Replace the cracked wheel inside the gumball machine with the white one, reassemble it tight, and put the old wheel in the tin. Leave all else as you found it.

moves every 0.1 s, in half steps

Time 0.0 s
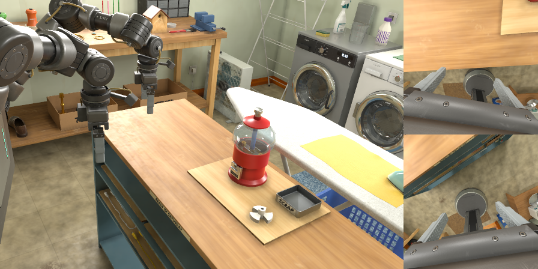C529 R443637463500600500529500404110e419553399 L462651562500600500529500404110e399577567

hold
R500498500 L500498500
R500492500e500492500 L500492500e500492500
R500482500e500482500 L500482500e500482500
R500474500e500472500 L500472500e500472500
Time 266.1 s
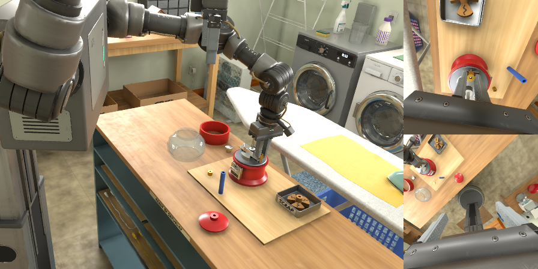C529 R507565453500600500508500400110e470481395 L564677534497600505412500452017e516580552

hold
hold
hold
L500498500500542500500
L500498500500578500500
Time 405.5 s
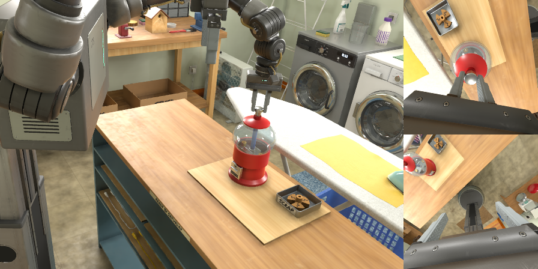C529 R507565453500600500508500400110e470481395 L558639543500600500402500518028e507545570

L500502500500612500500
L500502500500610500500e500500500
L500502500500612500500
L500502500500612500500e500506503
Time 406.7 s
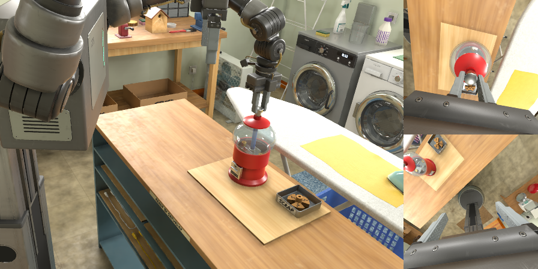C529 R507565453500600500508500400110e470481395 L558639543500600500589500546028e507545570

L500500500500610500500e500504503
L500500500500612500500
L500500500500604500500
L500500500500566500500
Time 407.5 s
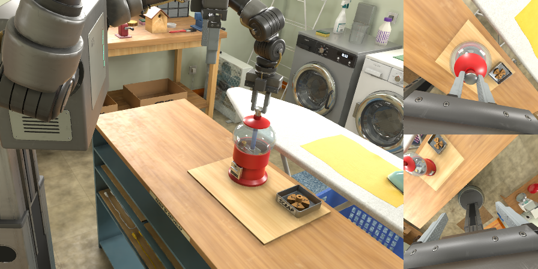C529 R507565453500600500508500400110e470481395 L558639543500600500590500457028e507543569

L500500500500500500507
hold
hold
L500500500500492500500
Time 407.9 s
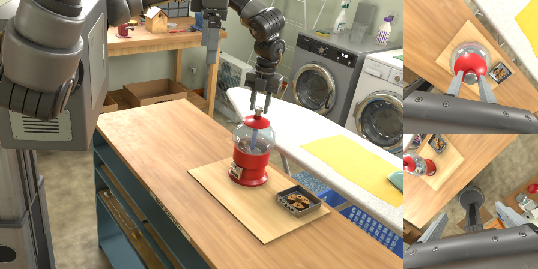C529 R507565453500600500508500400110e470481395 L558639543500600500591500458035e507543569

L500500500500454500500
L500500500500412500500
L500500500500392500500
L500500500500390500500
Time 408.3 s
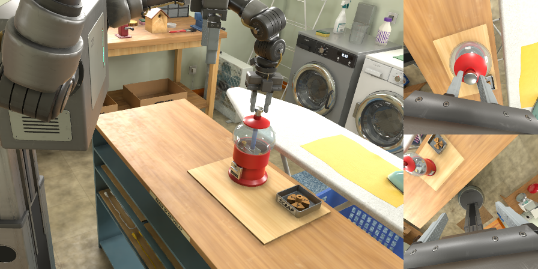C529 R507565453500600500508500400110e470481395 L558639543500600500598500520035e507547571

L500500500500388500500
L498502501500388500500
L499500498500390500500e500506503
L499500498500388500500
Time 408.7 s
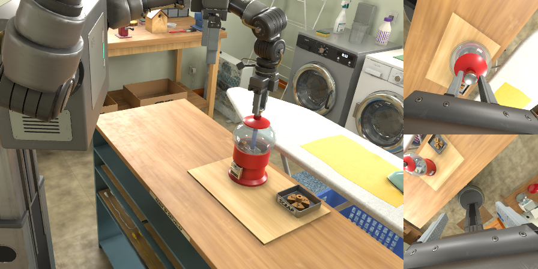C529 R507565453500600500508500400110e470481395 L558640543500600500552500586035e507551572

L499498498500388500500e502496496
L500500500500388500500
L500498500500388500500e502496496
L500500500500388500500
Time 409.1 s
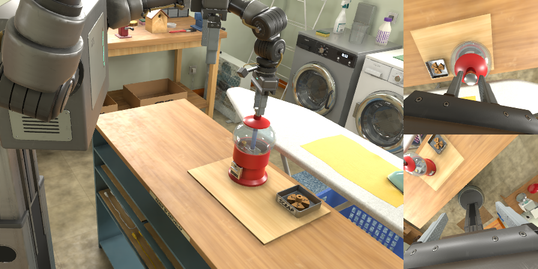C529 R507565453500600500508500400110e470481395 L558639543500600500471500596035e507551572

L500498500500390500500e500498500
L498502501500390500500e498496501
L499500498500388500500e500494497
L500500500500388500500
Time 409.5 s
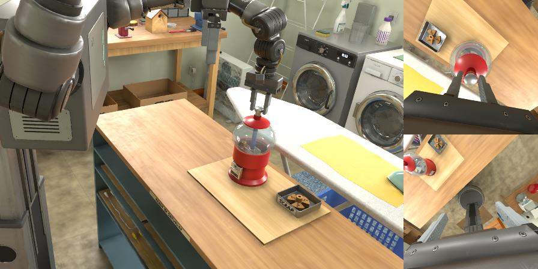C529 R507565453500600500508500400110e470481395 L558640543500600500410500544035e507550572

L500498500500388500500e500500500
L500500500500388500500e502498496
L500498500500388500500e500496497
L500500500500388500500e500502500
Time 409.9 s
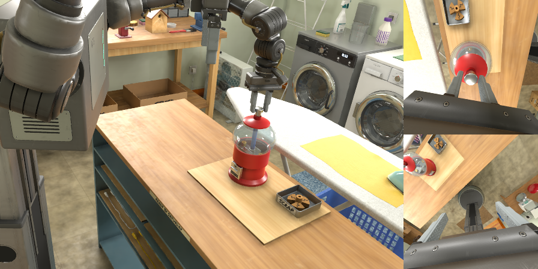C529 R507565453500600500508500400110e470481395 L558639543500600500407500464035e507551572

L500500500500388500500e500500500
L500500500500388500500e502502499
L499500498500388500500e500498500
L499500498500388500500e498502504
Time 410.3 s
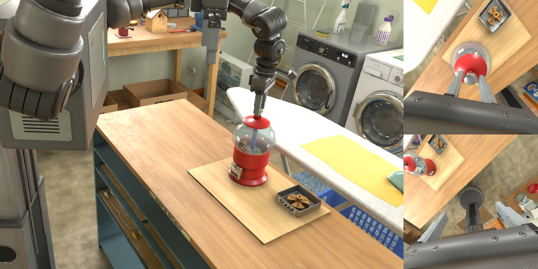C529 R507565453500600500508500400110e470481395 L558640543500600500464500407035e507551572

L500500500500388500500e498498501
L500500500500404500488
L500498500500480500500
L500500500498562501500
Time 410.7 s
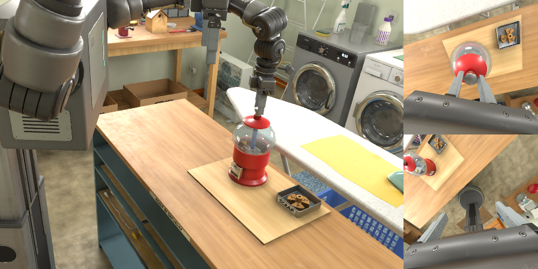C529 R507565453500600500508500400110e470481395 L558639543500600500501500400029e507551572

L500500500500604500500e498478494
L500500500500612500500
L500500500500612500500
L500500500500612500500
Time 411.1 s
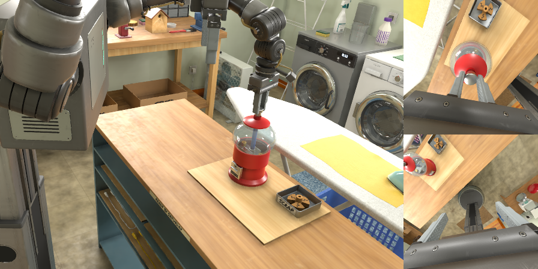C529 R507565453500600500508500400110e470481395 L558640543500600500427500431028e507547571

L500500500500612500500
L500500500500612500500e500500500
L500500500500612500500
L500500500500612500500e500504503
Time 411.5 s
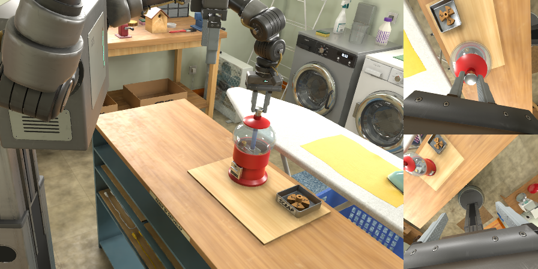C529 R507565453500600500508500400110e470481395 L558640543500600500400500507028e507545570

L500500500500610500500
L500500500500612500500e500500500
L500500500500612500500e502504499
L500500500500612500500
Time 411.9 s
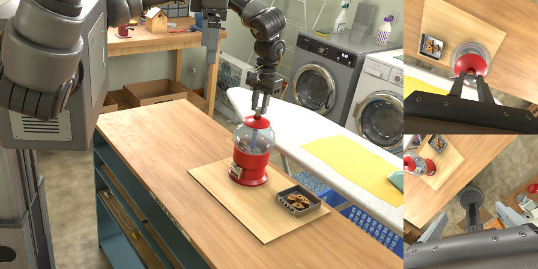C529 R507565453500600500508500400110e470481395 L557640543500600500438500578028e507546570

L500500500500612500500e500500500
L500500500500612500500
L500500500500612500500e498502504
L500500500500612500500
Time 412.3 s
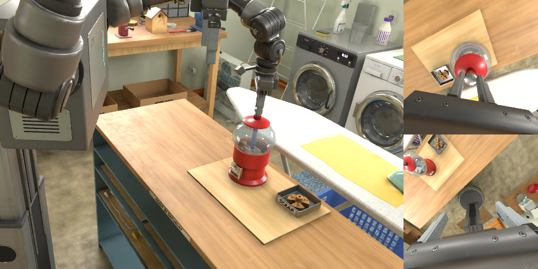C529 R507565453500600500508500400110e470481395 L557640543500600500515500599028e507545570

L500500500500612500500e498502504
L500500500500612500500e500504503
L502500499500610500500e500502500
L502500499500612500500e500500500
